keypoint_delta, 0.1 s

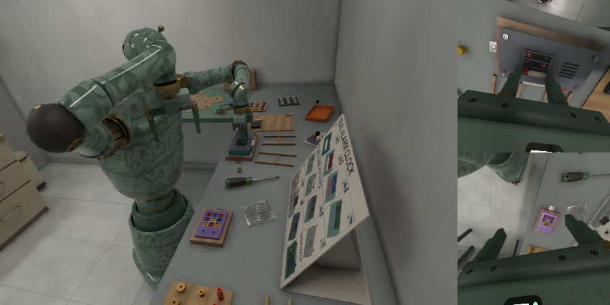R -190 323 676, -1 100 1, 96 1 27, 110. L 2 533 1001, 0 100 0, 24 0 97, 43. Base. Camera 1404, -6 51 86, 99 12 0

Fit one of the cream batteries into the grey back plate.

R500500500 L501503501497501493500500504 B500500500
